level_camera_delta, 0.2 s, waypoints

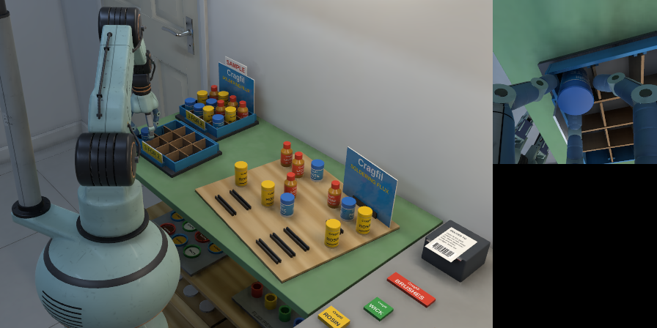R -333 1000 1706, 0 100 1, 100 0 -5, 48, tips 0 -32 146, 28 16 146, -28 16 146. Base. Camera 1064, 0 55 83, 100 0 0

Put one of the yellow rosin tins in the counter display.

R500489500500500500501t500498500i501501500m500500500 B500500500
